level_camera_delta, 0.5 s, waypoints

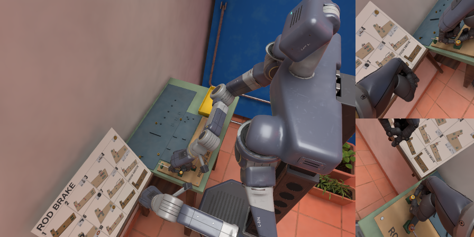R 6 978 518, 0 100 0, -100 0 -7, 2, tips 17 34 106, 18 58 108, 7 44 71, -10 41 63, -22 40 58. L -89 940 361, 0 100 0, 66 -1 -75, 0, tips 21 -44 80, 18 -47 124, 6 -44 74, -10 -40 66, -22 -39 60. Base. Camera 1005, 0 76 65, 100 0 0

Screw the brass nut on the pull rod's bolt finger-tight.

R500500499500500500498t491502500i508497500m500500499r500500500l500500500 L500500500t500500500i500499500m500500500r500500500l500500500 B500500500
